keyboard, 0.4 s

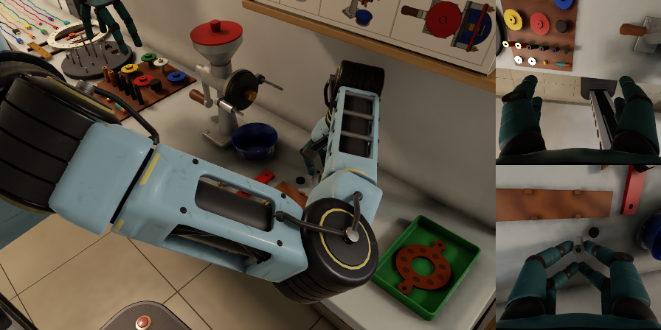R 107 556 559, -16 97 16, -67 -22 71, 10, tips 19 -13 131, 19 14 131, -19 6 130, -19 -6 130. L -334 372 831, 0 100 0, 76 0 -65, 112, tips 19 66 131, 19 -66 131, -19 -66 131, -19 66 131. Base. Camera 595, -6 69 72, 100 8 0

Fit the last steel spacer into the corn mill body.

R> a4 r15 w21 i12 j11 x10
